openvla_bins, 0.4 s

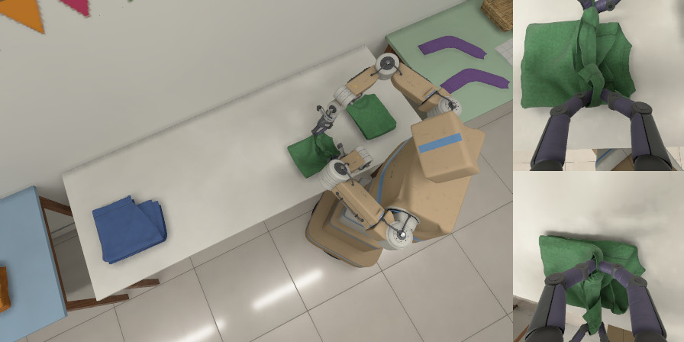R 318 -196 1580, -20 42 88, 88 -32 36, 1, tips 0 -11 144, 0 7 143. L 387 -66 1533, -20 -15 97, 90 -42 12, 0, tips 0 9 143, 0 -7 144. Base. Camera 1512, -2 -33 -94

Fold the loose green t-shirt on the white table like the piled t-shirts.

136 126 139 122 115 133 0 128 128 128 128 128 128 135 127 139 133 125 129 0 128 128 128 128 128 128 128 128 128
